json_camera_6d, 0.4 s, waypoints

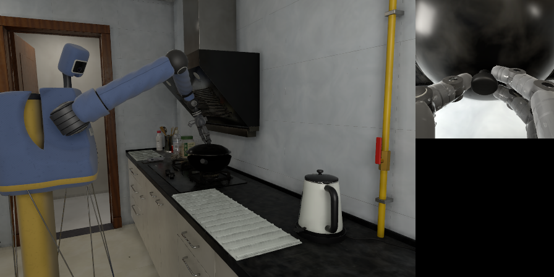R -1 11 1909, 36 91 19, -24 -11 96, 27, tips 0 -29 176, 15 19 178, -15 24 178. Base. Camera 496, -2 -99 -12
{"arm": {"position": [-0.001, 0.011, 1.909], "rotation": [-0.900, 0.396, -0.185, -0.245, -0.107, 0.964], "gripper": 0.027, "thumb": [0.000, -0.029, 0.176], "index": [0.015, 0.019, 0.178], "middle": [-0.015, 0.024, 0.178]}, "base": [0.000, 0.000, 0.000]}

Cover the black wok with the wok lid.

{"arm": {"position": [-0.003, 0.024, 1.911], "rotation": [-0.899, 0.396, -0.185, -0.245, -0.106, 0.964], "gripper": 0.013, "thumb": [0.000, -0.004, 0.167], "index": [0.015, 0.001, 0.171], "middle": [-0.015, 0.002, 0.170]}, "base": [0.000, 0.000, 0.000]}
